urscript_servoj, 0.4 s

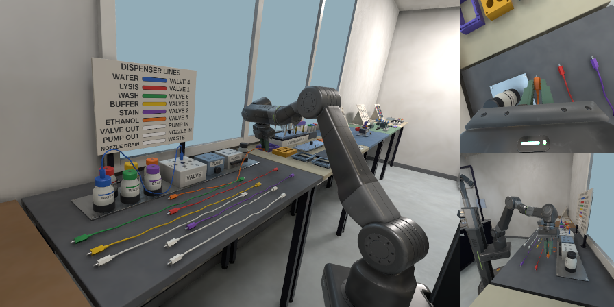R joints 46 51 45 -23 75 -89, 438 -605 107, -16 -38 -91, -74 65 -15, 14. Torso joints 331. Base. Camera 370 615 410, 19 -94 -28, -97 -22 9
servoj([0.8071, 0.8911, 0.7769, -0.4043, 1.3113, -1.5524])
rq_move(224)
set_torso([0.331])
set_base([0.000, 0.000, 0.0000])

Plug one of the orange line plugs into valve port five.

servoj([0.7527, 0.8042, 0.7674, -0.1423, 1.3976, -1.4048])
rq_move(255)
